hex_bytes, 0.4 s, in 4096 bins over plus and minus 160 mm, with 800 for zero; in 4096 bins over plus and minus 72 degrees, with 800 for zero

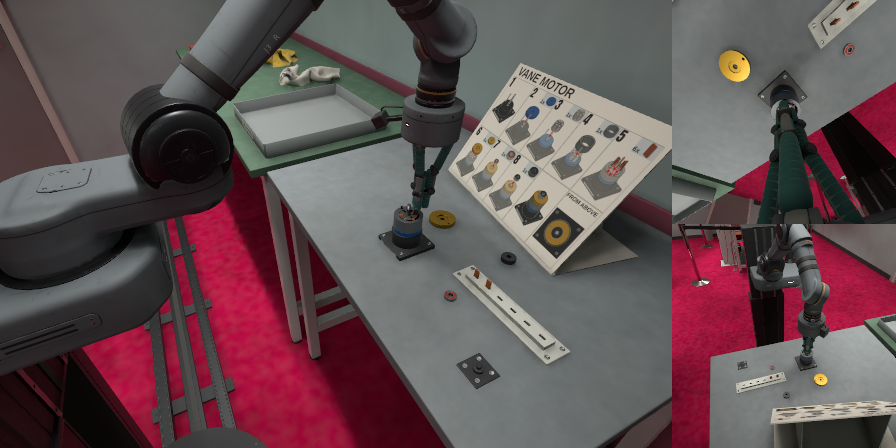R 144 430 635, -4 100 0, 45 2 -89, 4. Base. Camera 535, -3 60 80, 100 5 0

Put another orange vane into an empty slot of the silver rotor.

7FE801874800800800FFF800800800
